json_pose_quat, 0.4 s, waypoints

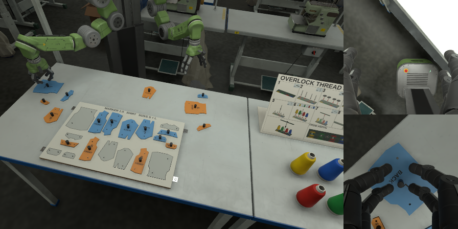R 102 -587 53, -27 -3 -96, -11 99 1, 24, tips 18 -20 147, 18 20 146, -18 20 146, -18 -20 146. L 467 194 85, 18 0 -98, 0 -100 0, 126, tips 18 74 147, 18 -74 147, -18 -74 147, -18 74 147. Base. Camera 1242 -521 826, -53 40 -75, 54 84 6
{"right": {"position": [0.102, -0.587, 0.053], "rotation": [0.139, 0.056, -0.989, 0.005], "gripper": 0.024, "thumb": [0.018, -0.020, 0.147], "index": [0.018, 0.020, 0.146], "middle": [-0.018, 0.020, 0.146], "ring": [-0.018, -0.020, 0.146]}, "left": {"position": [0.467, 0.194, 0.085], "rotation": [0.001, 0.996, -0.002, 0.089], "gripper": 0.126, "thumb": [0.018, 0.074, 0.147], "index": [0.018, -0.074, 0.147], "middle": [-0.018, -0.074, 0.147], "ring": [-0.018, 0.074, 0.147]}, "base": [0.000, 0.000, 0.000]}

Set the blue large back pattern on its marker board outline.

{"right": {"position": [0.102, -0.587, 0.032], "rotation": [0.140, 0.055, -0.989, 0.009], "thumb": [0.018, -0.019, 0.147], "index": [0.018, 0.019, 0.146], "middle": [-0.018, 0.019, 0.146], "ring": [-0.018, -0.019, 0.146]}, "left": {"position": [0.467, 0.195, 0.085]}}
